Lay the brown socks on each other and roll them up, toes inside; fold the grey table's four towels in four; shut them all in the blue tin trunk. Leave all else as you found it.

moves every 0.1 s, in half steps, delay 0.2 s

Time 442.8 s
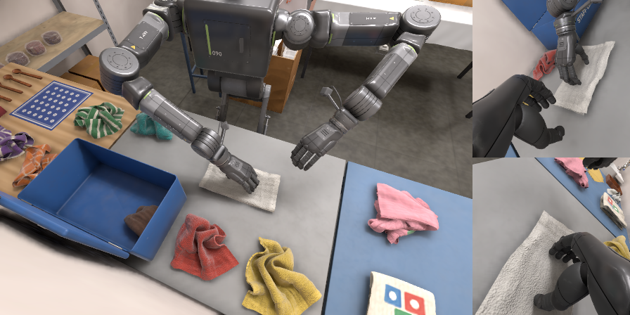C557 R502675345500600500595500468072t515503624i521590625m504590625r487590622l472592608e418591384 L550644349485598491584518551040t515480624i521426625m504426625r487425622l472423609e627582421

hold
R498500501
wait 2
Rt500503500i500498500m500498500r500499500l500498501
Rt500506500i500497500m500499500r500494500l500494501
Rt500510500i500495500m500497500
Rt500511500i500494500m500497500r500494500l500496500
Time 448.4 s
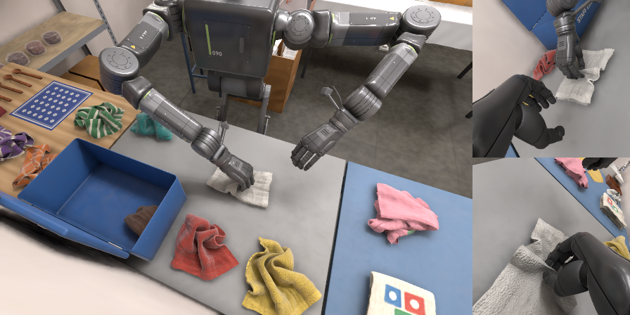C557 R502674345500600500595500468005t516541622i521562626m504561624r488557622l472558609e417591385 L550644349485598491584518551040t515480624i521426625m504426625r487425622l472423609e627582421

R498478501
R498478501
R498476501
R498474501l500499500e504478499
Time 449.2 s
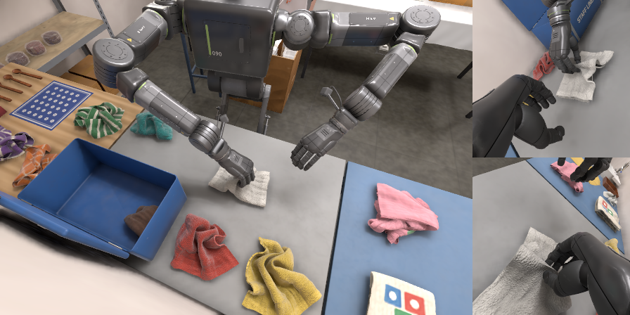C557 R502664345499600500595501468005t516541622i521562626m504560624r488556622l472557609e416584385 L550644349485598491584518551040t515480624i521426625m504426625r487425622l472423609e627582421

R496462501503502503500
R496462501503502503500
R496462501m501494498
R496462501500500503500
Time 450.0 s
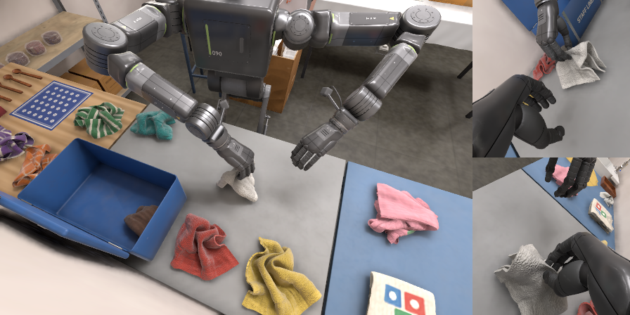C557 R500650345495600502594505467004t516541622i521561626m504560625r488556622l472557609e415575387 L550644349485598491584518551040t515480624i521426625m504426625r487425622l472423609e627582421

R496462501501502504500e504476505
R496462501501502504500e504480505
R496466501
R497468500501500502500r500499500
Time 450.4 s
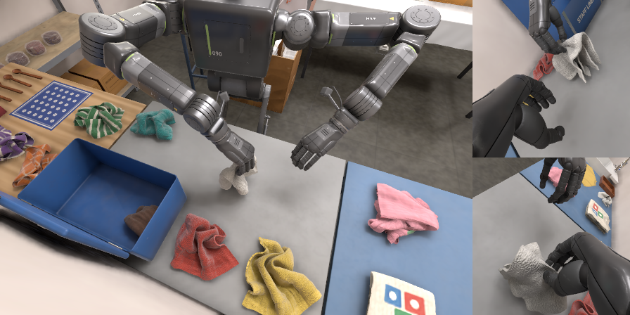C557 R500642344493600502594507466004t515541622i520561626m504560625r488555622l472556609e416570388 L550644349485598491584518551040t515480624i521426625m504426625r487425622l472423609e627582421

R498478501
R498486501i500483494
hold
hold
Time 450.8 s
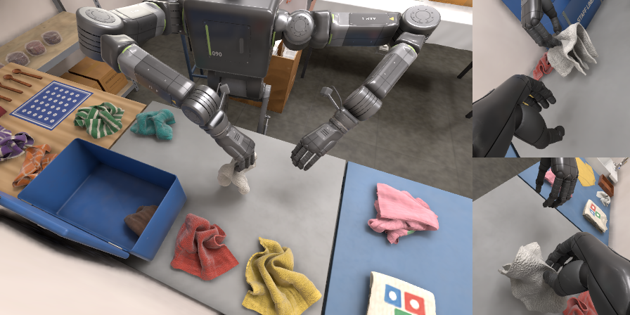C557 R500637344492600503594508466004t515541622i520561626m504560625r488554622l472556609e416568388 L550644349485598491584518551040t515480624i521426625m504426625r487425622l472423609e627582421

Rt503523490
hold
Ri499482493
Rm500493497l500499500
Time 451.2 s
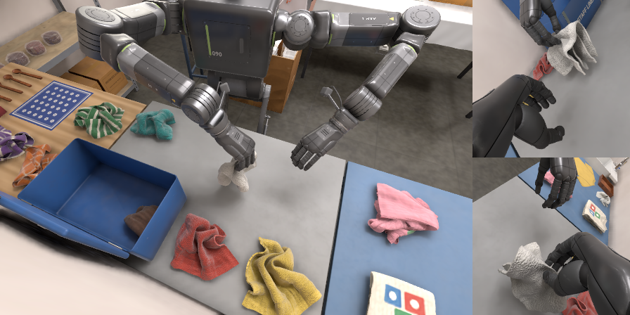C557 R500637344492600503594508466004t516542623i521561626m504559625r488554622l472556609e415568388 L550644349485598491584518551040t515480624i521426625m504426625r487425622l472423609e627582421

Rr500499500
R497498500t503523489
hold
hold
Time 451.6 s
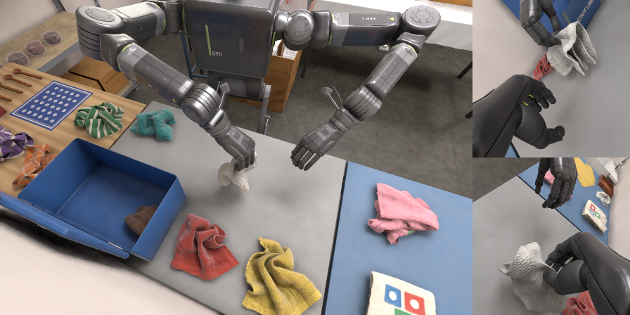C557 R500637344492600503594508466004t516542623i520561626m504559625r488554622l472556609e415568388 L550644349485598491584518551040t515480624i521426625m504426625r487425622l472423609e627582421

hold
hold
hold
hold
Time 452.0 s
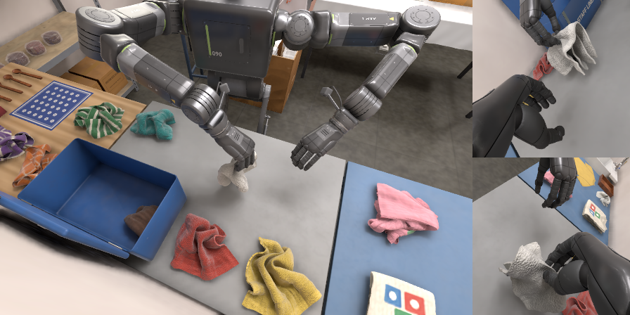C557 R499637344492600503594508466004t515542623i520561626m503559625r488553622l472555609e415568388 L550644349485598491584518551040t515480624i521426625m504426625r487425622l472423609e627582421

hold
hold
hold
R496494501
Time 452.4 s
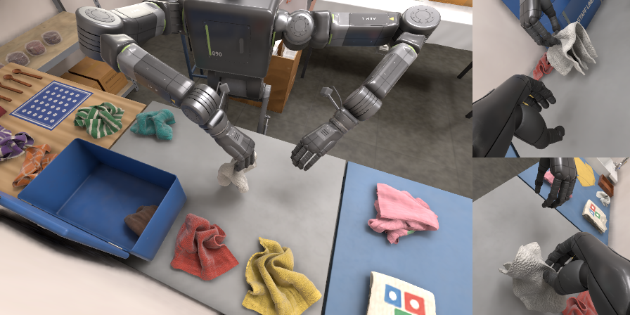C557 R499637344492600503594508466003t515542623i520561626m503559625r488553622l472555609e415568388 L550644349485598491584518551040t515480624i521426625m504426625r487425622l472423609e627582421

R490486501498502501500
R486476499500502503500
R482470497
R475462495501500502500
R469452492501502502500e489476512
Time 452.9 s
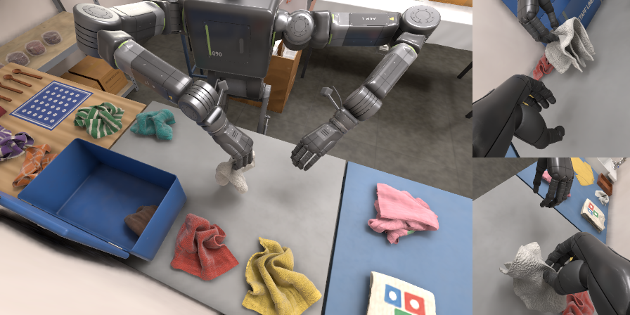C557 R498634344491600503593509465004t515542623i520561626m503559625r488553622l472555609e415566389 L550644349485598491584518551040t515480624i521426625m504426625r487425622l472423609e627582421

R465446490501502504500
R465444490
R462442490501502504500
R462442490503502503500
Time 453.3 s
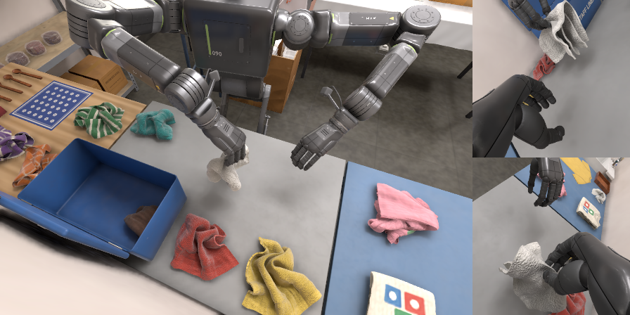C557 R492625342489599504593512465003t515542623i520561626m503559625r488553622l472555609e412563391 L550644349485598491584518551040t515480624i521426625m504426625r487425622l472423609e627582421

R462442490503502503500
R464444492501502504500m501493497
R461446491501502504500e498474513
R460452490502500506500
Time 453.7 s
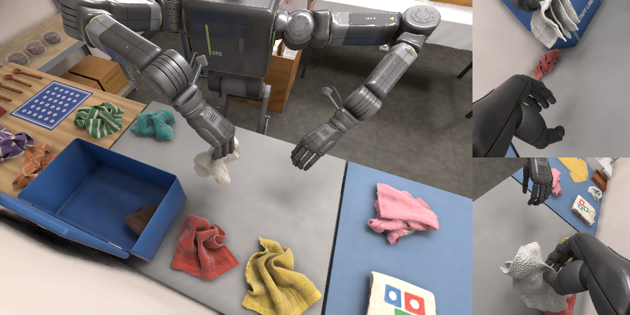C557 R484613339487599505592514463003t515542623i520561626m503559625r488553622l472555609e409560394 L550644349485598491584518551040t515480624i521426625m504426625r487425622l472423609e627582421

R454458489502500506500
R448466489502502506500
R440474488502502506500
R436482490502500506500
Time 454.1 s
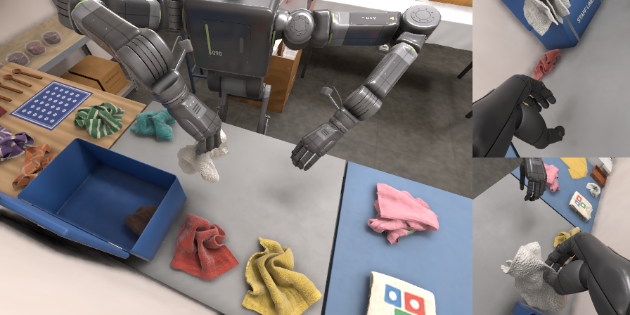C557 R476604337484598507591518463003t515542623i520561626m504559625r488553622l472555609e408556396 L550644349485598491584518551040t515480624i521426625m504426625r487425622l472423609e627581421

R433490489502500506500
R430494489502502506500e484500509
R428496490502502506500e485496510
R428494490502500509500
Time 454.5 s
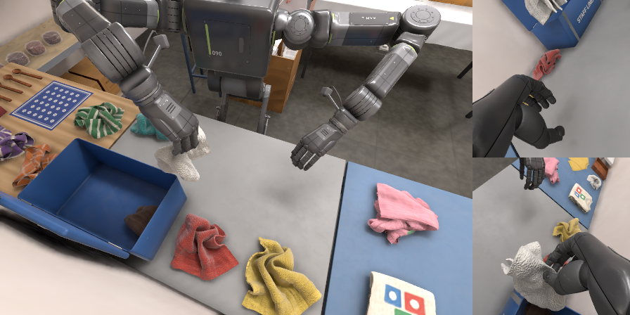C557 R463601334480598509590522463003t515542623i520561626m504559625r488553622l472555609e404556398 L550644349485598491584518551040t515480624i521426625m504426625r487425622l472423609e627582421

R428494490502500509500
R430494489504500507500
R430496489502502506500
R430494489502502506500
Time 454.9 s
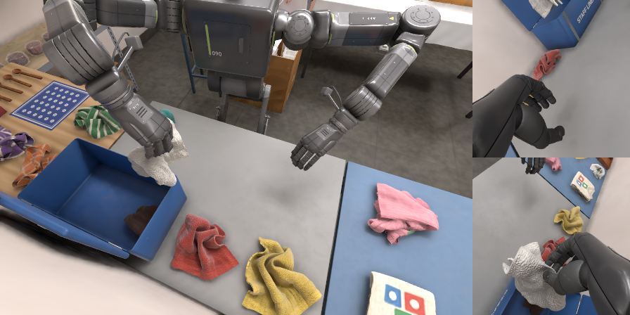C557 R446601332475596511589528463003t515542623i520561626m504559625r488553622l472555609e400557400 L550644349485598491584518551040t515480624i521426625m504426625r487425622l472423609e627582421

R428494490502502506500e494502502
R428494490504500507500e500500503
R428496490502500509500e500502500
R434496491e500504494
